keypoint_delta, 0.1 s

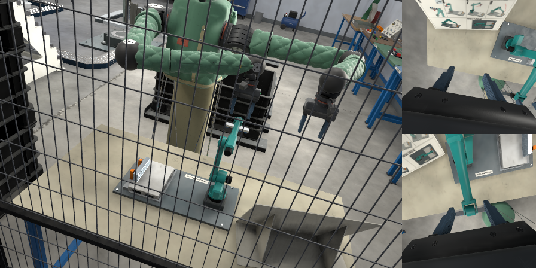R 273 592 1127, -6 98 -20, -97 -1 25, 66. L 504 526 943, -1 100 0, -96 -1 27, 66. Base. Camera 929, 9 54 84, 99 -17 0

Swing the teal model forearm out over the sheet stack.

R499500497501499499502501501 L500500500 B500500500
